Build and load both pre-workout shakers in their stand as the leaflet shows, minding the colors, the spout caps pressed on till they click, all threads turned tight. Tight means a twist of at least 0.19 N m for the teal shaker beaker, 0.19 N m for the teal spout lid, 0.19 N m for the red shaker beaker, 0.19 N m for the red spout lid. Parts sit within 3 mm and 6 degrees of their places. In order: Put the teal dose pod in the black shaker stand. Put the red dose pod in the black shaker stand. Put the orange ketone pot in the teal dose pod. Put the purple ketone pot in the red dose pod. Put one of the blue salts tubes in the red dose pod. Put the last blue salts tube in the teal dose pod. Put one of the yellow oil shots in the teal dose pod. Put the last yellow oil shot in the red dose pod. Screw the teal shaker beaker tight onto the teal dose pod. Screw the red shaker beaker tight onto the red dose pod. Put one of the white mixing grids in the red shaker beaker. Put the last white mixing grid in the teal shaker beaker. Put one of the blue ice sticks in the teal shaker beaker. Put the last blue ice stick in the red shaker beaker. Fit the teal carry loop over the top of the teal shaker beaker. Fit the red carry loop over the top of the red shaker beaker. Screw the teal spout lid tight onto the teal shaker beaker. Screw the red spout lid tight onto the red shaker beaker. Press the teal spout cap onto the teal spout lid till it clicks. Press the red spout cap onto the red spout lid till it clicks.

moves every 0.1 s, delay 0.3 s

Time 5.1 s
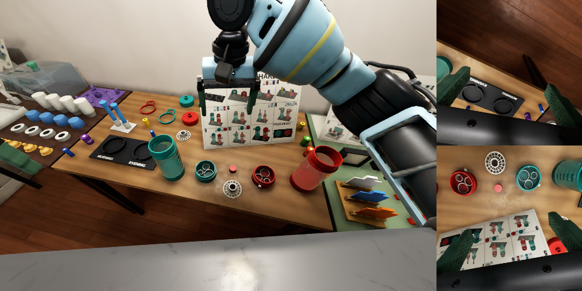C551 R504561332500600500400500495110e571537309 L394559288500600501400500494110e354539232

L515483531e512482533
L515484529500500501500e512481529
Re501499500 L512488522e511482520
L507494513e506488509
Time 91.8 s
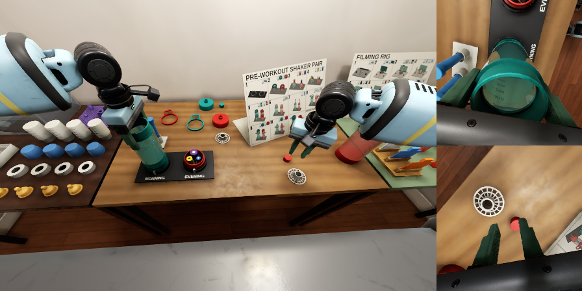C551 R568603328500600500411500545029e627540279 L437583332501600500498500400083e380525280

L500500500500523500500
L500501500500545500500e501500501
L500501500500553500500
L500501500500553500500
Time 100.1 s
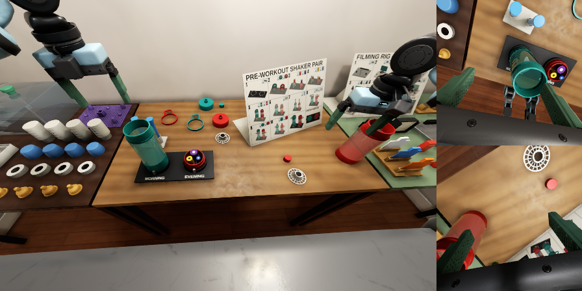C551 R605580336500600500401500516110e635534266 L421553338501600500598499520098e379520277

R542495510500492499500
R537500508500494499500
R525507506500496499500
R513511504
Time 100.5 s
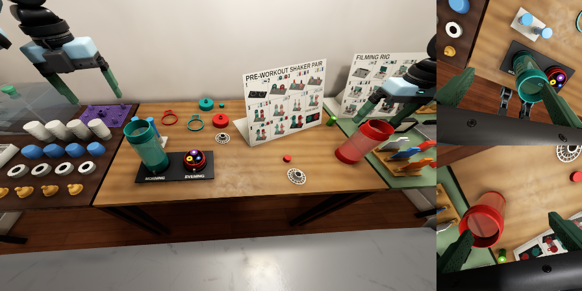C551 R626575341500600500400500500110e635534266 L416553340501600500596499527098e379520276

R505508502500499500500
hold
hold
hold
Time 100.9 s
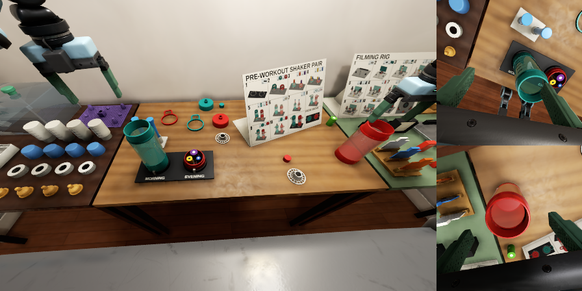C551 R637578343501600499400501494110e634534268 L416553340501600500596499527098e379520276

hold
R500508500
R500516500501500499500
R500523500
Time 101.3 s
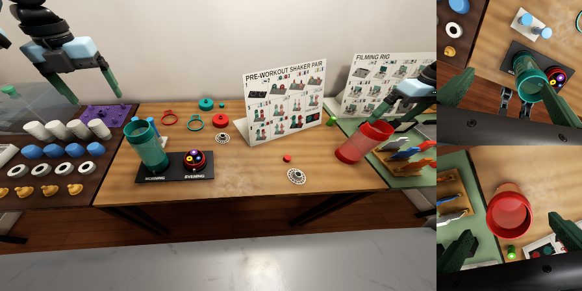C551 R638578343501600499400501493110e634534268 L416552340501600500596499527098e379520277

R500527500
R500529499e502505497
R500526500500500500485
R500519500
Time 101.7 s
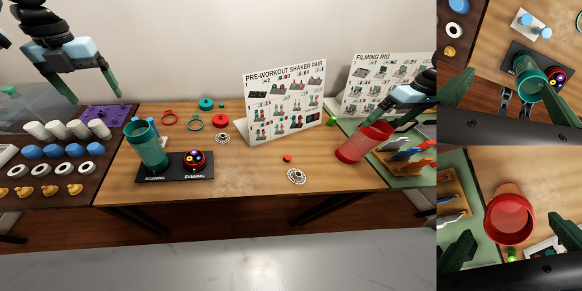C551 R638584343501600500400502493110e635536267 L416553340501600500596499527098e379520277

R500513500
R500507500
hold
hold
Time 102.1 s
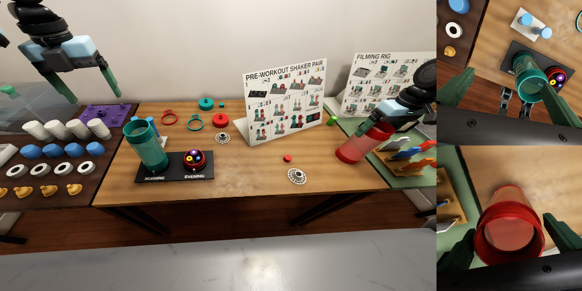C551 R638595343501600500400502493095e635538266 L416552339501600500596499527098e379520276

R500500500500500500478
hold
hold
hold
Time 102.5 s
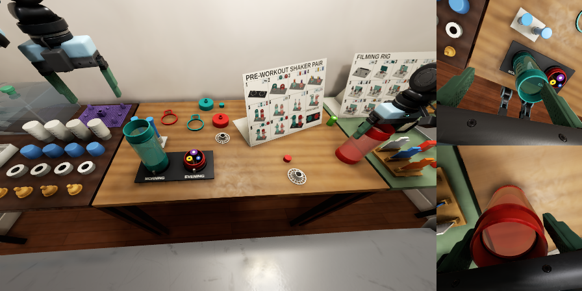C551 R638596343501600500400501493095e635539266 L416552339501600500596499527098e379520276

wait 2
R498489500500497500500
R493478499500494500500
R478473499500488500500
R463474498500481500500
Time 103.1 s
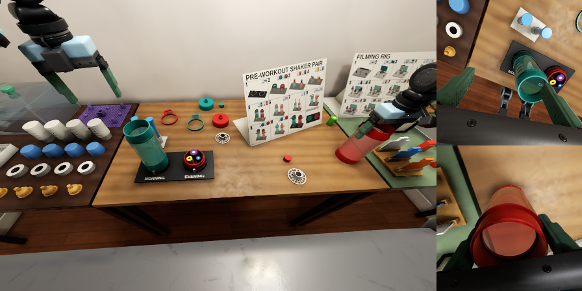C551 R638596343501600500400501493083e635539266 L416552339501600500596499527098e379520276

R452479498500475500500 L499500500
R448484497499471500500e496493506
R447489496499469500500e494492509
R445491497499467501500
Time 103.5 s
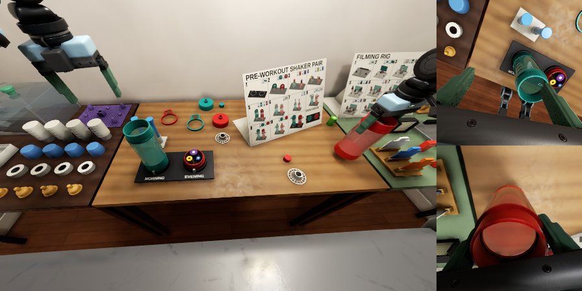C551 R629586343502600501403502475083e635536266 L416552339501600500596499527098e379520276

R445493497499465501500
R445495497500463500500
R446494497500462500500
R447494496500462501500e484493520
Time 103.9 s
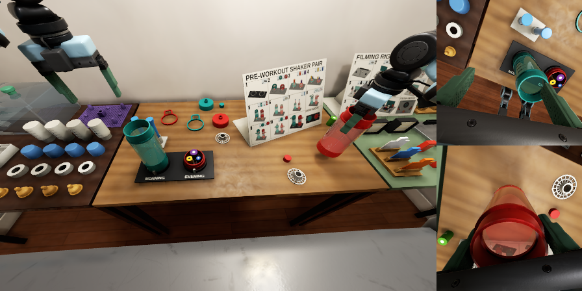C551 R608581342501600500420501439083e633534270 L416552339501600500596499527098e379519276

R448495497500462501500
R448494497500462500500
R449495497500462500500
R450495497500461500500
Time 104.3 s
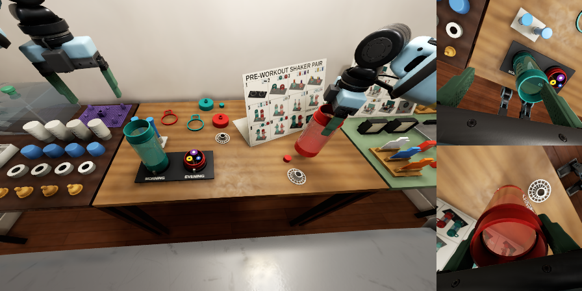C551 R581579340501600500473500404083e627533278 L416552339501600500596499527098e379520276

R450495497500461500500e472494523
R450494497500461500500e470493522
R450494497500462501500e467495522
R448495497500461501500e465496521
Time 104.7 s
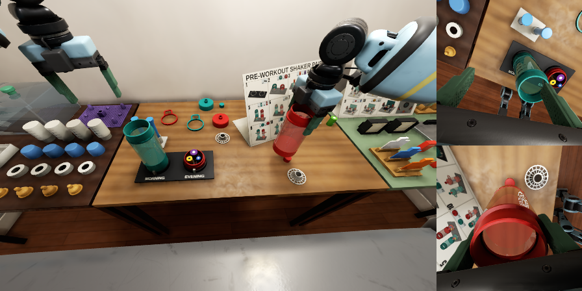C551 R562577339501600500524500403083e616531289 L416552339501600500596499527098e379520276

R448495497500461500500
R447494497500462500500
R446495497500462500500
R446495497500463500500e456496513
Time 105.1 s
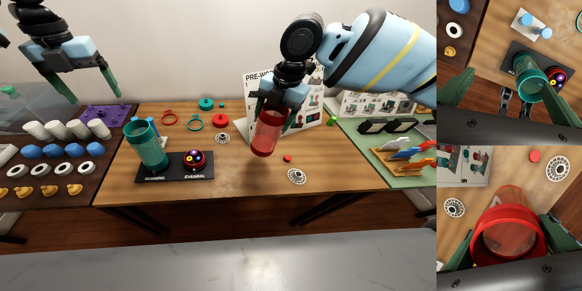C551 R539575338500600500574500433083e602529298 L416552339501600500596499527098e379520276

R445495496500464501500e452494511
R446496497501466501500e452497508
R446499497501469500500e450499505
R446502497500471500500e448500502
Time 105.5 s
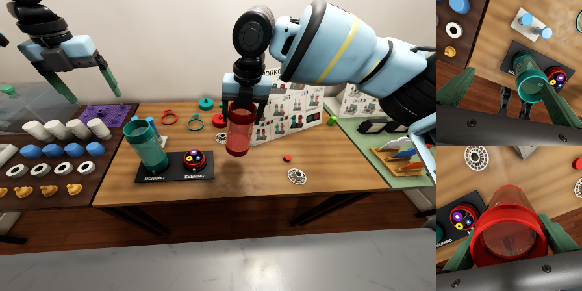C551 R513572336501600500600499492083e582527306 L416552339501600500596499527098e379520276

R451507497500475501500e453504500
R458511497500479501500e459506498
R472514498501485500500e472508498
R485515499501491500500e488507498
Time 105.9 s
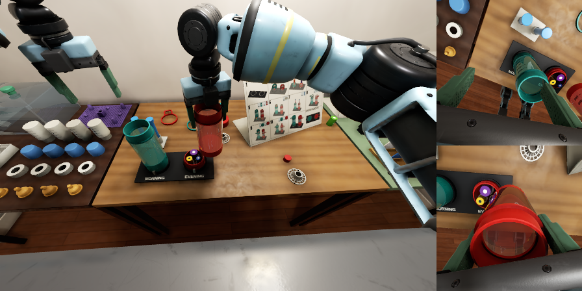C551 R489572335501600500592499540083e560527308 L416552339501600500596499527098e379520276

R495510500500496501500
hold
R500500500500500500500
hold
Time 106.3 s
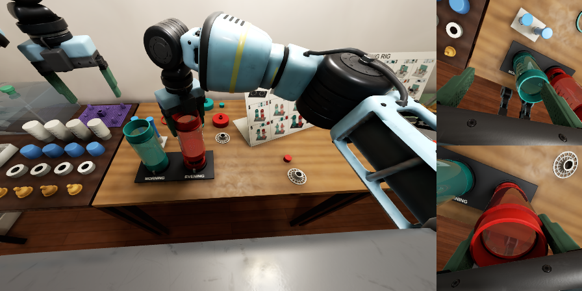C551 R476577334501600501580499561083e548530308 L416552339501600500596499527098e379520276

R500501500
R500508500
R499515499
R499514499
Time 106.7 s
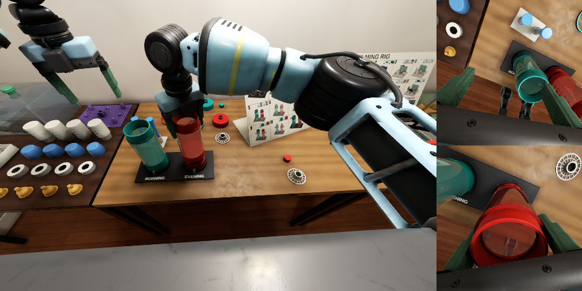C551 R475578334500600501579500562083e547530308 L416552339501600500596499527098e379520276

R500510499
R500507500
R500507500
R500504500
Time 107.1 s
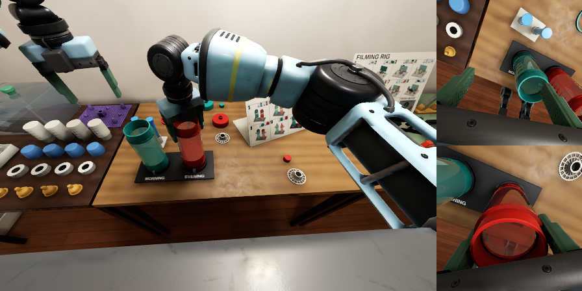C551 R475583334500600500579500561083e547533308 L416552339501600500596499527098e379520276

hold
hold
R500500500
R500500500500512500500
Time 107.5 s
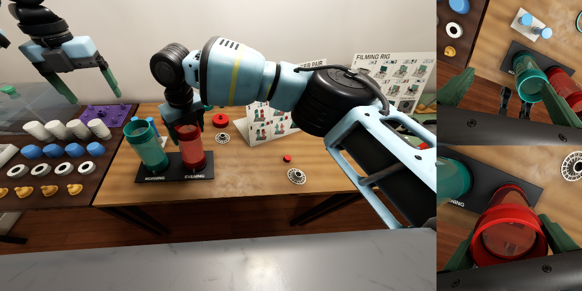C551 R475586334500600501579500562083e547535308 L416552339501600500596499527098e379520276

R500501500500534500500
R500501500500549500500e500498500
R500501500500554500500
R500501500500554500500
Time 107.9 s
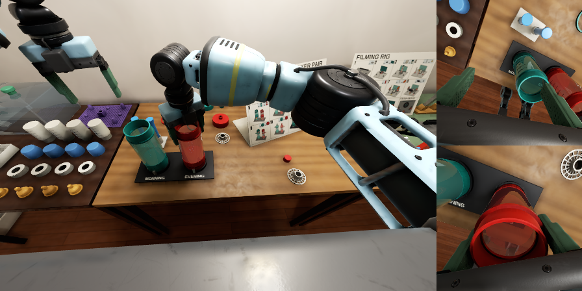C551 R475586334500600500583500556083e547535308 L416552339501600500596499527098e379520276

R500501500500554500500e501497500
R500501500500554500500
R500501500500555500500
R500501500500554500500
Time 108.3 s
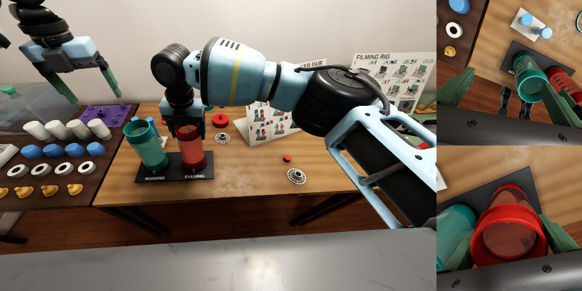C551 R475586334500600501598500482083e548535308 L416552339501600500596499527098e379520276

R500501500500554500500e499498500
R499501500500554500500
R499501500500554500500
R500501500500554500500e499497500
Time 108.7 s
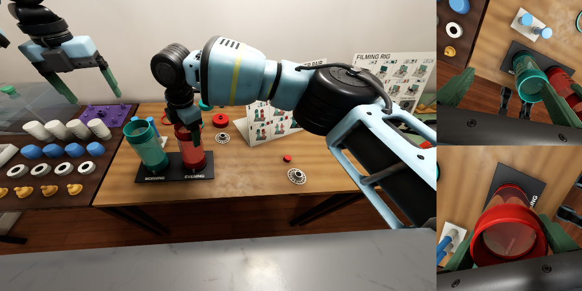C551 R475586334500600501554501416083e548534308 L416552339501600500596499527098e379520276

R500501500500554500500
R500501500500555500500
R499501500500554500500e500498499
R499501500500554500500
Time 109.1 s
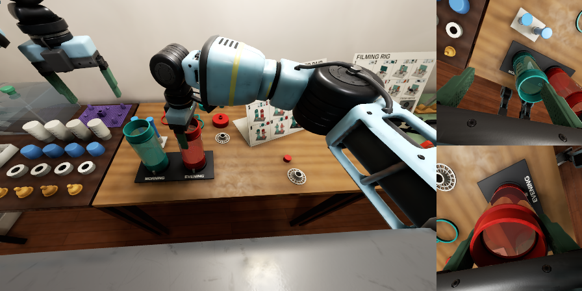C551 R475586334500600501476501403083e548533308 L416552339501600500596499527098e379520276

R499501500500554500500
R500501500500554500500e500498500
R500501500500554500500
R500501500500554500500
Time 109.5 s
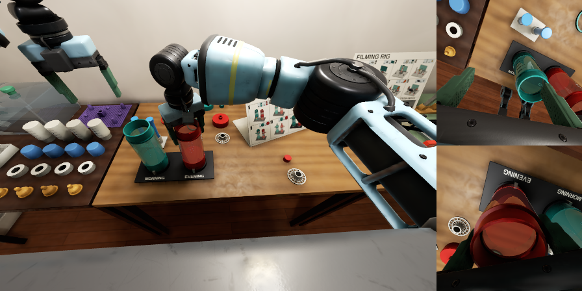C551 R475586334501600501412501452083e547532308 L416552339501600500596499527098e379520276

R500501500500554500500e500499500
R500501500500554500500
R500501500501554500500e500497500
R500501500501554500500
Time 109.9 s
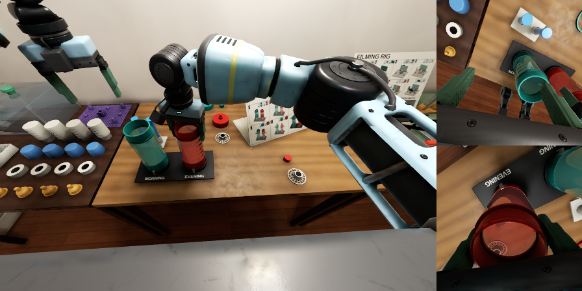C551 R475586334501600500405501531083e547532308 L416552339501600500596499527098e379520276

R500501500500554500500e499497500
R500501500500542500500
R499501500500520500500
hold
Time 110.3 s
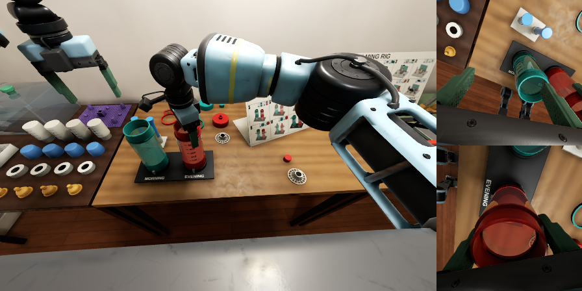C551 R475586334501600500458500591083e547530308 L416552339501600500596499527098e379520276

hold
R500502500500500500514
hold
hold
